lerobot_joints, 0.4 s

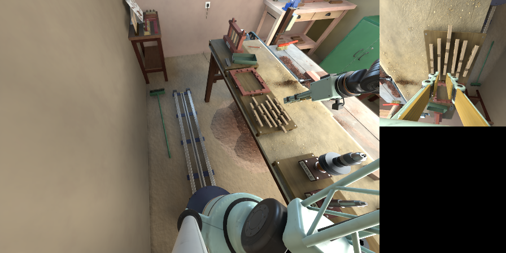R joints 25 26 131 87 22 49, 687 -159 154, 46 21 -86, -41 91 0, 24. Torso joints 162. Base. Camera 44 231 688, 49 16 -86, 31 -95 0
{"j1.pos": 24.5, "j2.pos": 26.5, "j3.pos": 131.1, "j4.pos": 86.6, "j5.pos": 22.2, "j6.pos": 48.9, "grip.pos": 14, "t1.pos": 162.1, "forward.pos": 0.0, "left.pos": 0.0, "turn_left.pos": 0.0}

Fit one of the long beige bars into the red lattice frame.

{"j1.pos": 23.6, "j2.pos": 31.4, "j3.pos": 131.4, "j4.pos": 91.0, "j5.pos": 20.2, "j6.pos": 41.4, "grip.pos": 14, "t1.pos": 162.1, "forward.pos": -0.1, "left.pos": -0.1, "turn_left.pos": 0.0}
